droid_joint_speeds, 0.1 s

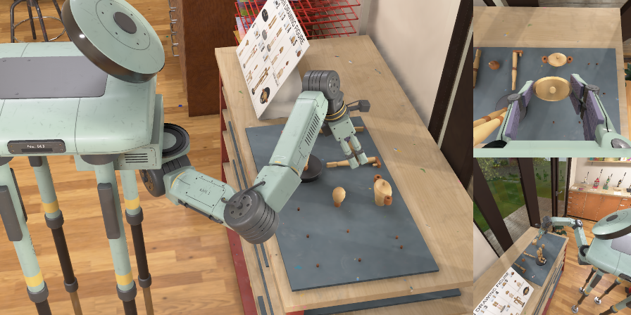R joints 59 105 -58 112 -84 97 50, 713 11 198, 43 5 -90, 13 -99 0, 63. Torso joints 619. Base. Camera 348 -1246 1293, 4 75 -66, 100 -5 1

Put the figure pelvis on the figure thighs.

[-0.23, 0.31, 0.19, 0.10, 0.29, 0.11, 0.48, 0.56, 0.000, 0.000, 0.000, 0.00]
